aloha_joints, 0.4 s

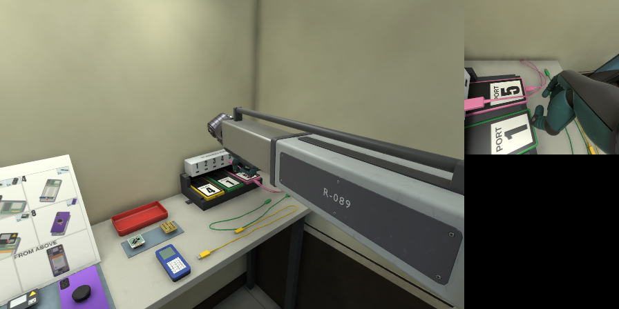R joints -1 87 240 -31 -90 124, 790 -83 855, 29 2 -96, -43 -89 -15, 6, tips 18 30 104, 18 66 105, 6 37 87, -8 32 78, -18 32 70. Torso joints 594. Base. Camera 54 288 1253, 86 -37 -36, -40 -92 -1
[-0.025, 1.524, 0.240, -0.544, -1.577, 2.161, 0.06, 0.018, 0.030, 0.104, 0.018, 0.066, 0.105, 0.006, 0.037, 0.087, -0.008, 0.032, 0.078, -0.018, 0.032, 0.070, 0.594, 0.000, 0.000, 0.000]

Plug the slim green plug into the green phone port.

[-0.030, 1.498, 0.250, -0.503, -1.746, 2.413, 0.06, 0.018, 0.030, 0.104, 0.018, 0.065, 0.105, 0.007, 0.036, 0.086, -0.008, 0.032, 0.078, -0.018, 0.033, 0.070, 0.594, 0.000, 0.000, 0.000]
